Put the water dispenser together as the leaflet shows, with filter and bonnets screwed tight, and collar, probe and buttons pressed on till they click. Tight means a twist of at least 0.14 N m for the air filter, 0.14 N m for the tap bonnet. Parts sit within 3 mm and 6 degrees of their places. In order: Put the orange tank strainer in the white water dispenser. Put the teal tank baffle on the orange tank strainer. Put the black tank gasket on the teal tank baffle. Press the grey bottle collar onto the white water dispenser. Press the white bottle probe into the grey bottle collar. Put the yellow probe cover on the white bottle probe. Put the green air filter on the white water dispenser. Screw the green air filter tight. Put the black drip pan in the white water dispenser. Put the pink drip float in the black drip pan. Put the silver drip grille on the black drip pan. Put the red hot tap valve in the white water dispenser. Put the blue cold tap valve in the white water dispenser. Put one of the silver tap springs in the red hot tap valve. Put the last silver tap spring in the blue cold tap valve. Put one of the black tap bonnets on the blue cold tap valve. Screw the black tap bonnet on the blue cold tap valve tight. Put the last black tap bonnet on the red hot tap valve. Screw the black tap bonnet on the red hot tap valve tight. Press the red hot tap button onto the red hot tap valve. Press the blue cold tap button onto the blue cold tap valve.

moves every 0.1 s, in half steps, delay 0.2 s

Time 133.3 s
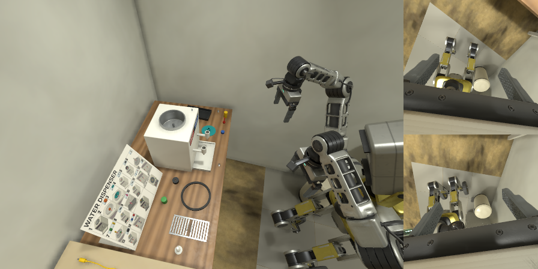C549 R585652408500600500490500599110e646631424 L584665331500600500490500599110e607643271

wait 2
R500500502498502502500
R500498506498504504500
R498498510496508508500
R496496514492510512500
R496496518490512514500
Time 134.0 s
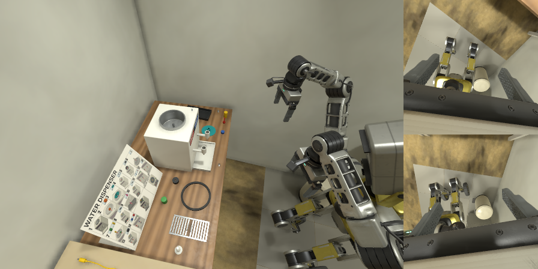C549 R585652408498600499492501600110e647632424 L584665331500600500490500599110e607643271

R496496520488516516500
R496494522486518520500
R494492526484520522500
R492492528480522524500
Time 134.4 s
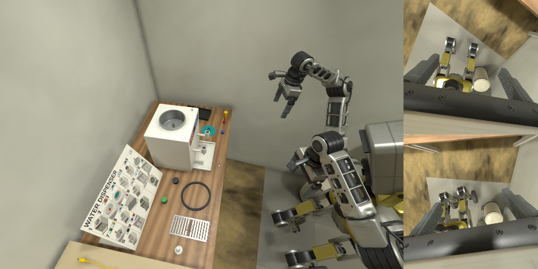C549 R584651412486599491502509600110e651635429 L584665331500600500490500599110e607643271

R490490528476522526500
R488488528474522526500
R486488530470524528500
R484486528466526528500
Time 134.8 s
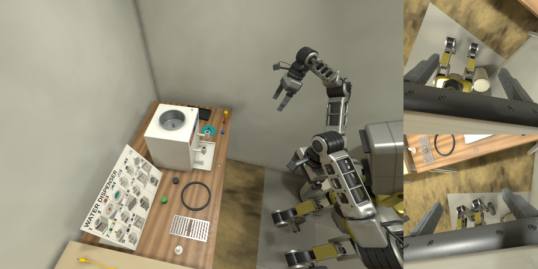C549 R582649418465591479515527595110e657642436 L584665331500600500490500599110e607643271

R482482526462524528500
R480478524458522530500e508566540
R478472520456520530500e498574540
R476468514452518530500
